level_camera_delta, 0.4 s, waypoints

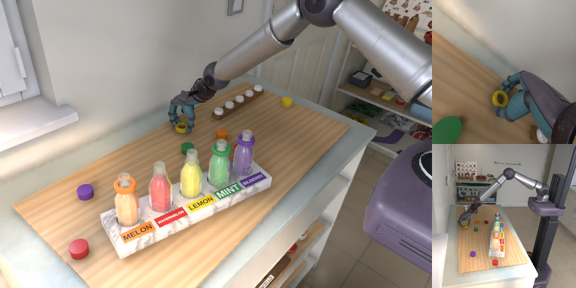R -64 620 911, 0 100 -1, -76 1 64, 37, tips 15 19 124, 24 71 126, 7 71 125, -10 40 61, -21 40 55. Base. Camera 1491, 4 60 80, 100 -7 0

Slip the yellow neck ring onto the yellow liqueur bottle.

R508438446500493500485t501515497i499492498m500493498r500501496l500501497 B500500500
